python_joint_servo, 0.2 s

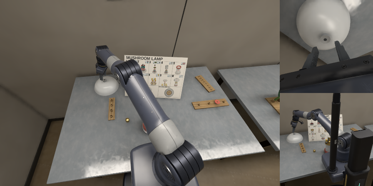R joints -26 74 25 10 71 -47, 684 341 113, 8 23 -97, -94 34 0, 46. Torso joints 512. Base. Head -7 53. Camera 16 146 750, 60 -7 -80, -12 -99 0
arm.servo_j([-0.447, 1.300, 0.431, 0.179, 1.238, -0.818])
arm.gripper.move(0.046)
torso.move(0.512)
base.move(0.000, 0.000, 0.000)
head.move(-0.121, 0.921)

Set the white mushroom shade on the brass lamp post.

arm.servo_j([-0.447, 1.324, 0.443, 0.182, 1.202, -0.824])
